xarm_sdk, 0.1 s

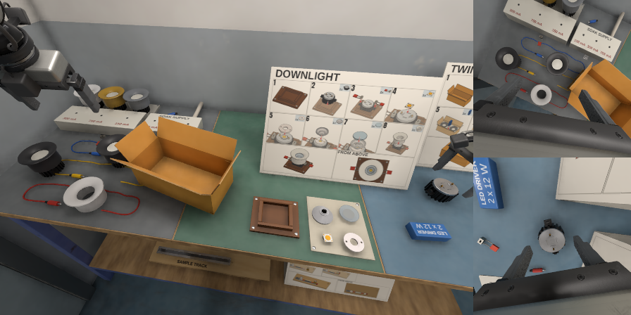R 526 -517 866, 0 0 -100, 95 31 0, 80. L 474 413 1059, 33 15 -93, 17 -98 -9, 110. Base. Head 6 46. Camera 120 9 1306, 69 7 -72, 11 -99 0
right.set_servo_cartesian([526.3, -517.1, 865.5, 179.8, 0.1, 107.8])
right.set_gripper_position(618)
left.set_servo_cartesian([474.2, 412.6, 1058.9, -174.2, -20.4, 7.9])
left.set_gripper_position(850)
base.move(0.0, 0.0, 0.0)
head.move(6.1, 45.9)

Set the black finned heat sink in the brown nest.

right.set_servo_cartesian([526.4, -518.1, 853.5, 179.8, 0.2, 107.7])
left.set_servo_cartesian([474.1, 412.7, 1058.9, -174.2, -20.4, 7.9])
head.move(6.0, 45.9)
